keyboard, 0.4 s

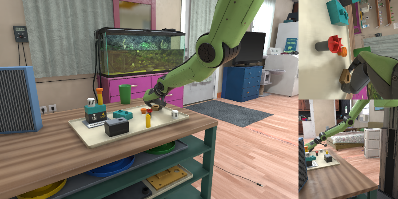R 27 281 909, 27 73 63, -90 -4 44, 22, tips 15 20 124, 15 68 125, 7 45 63, -10 43 56. Base. Camera 302, 0 26 97, 100 1 0

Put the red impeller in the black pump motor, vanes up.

> a1 s1 x15
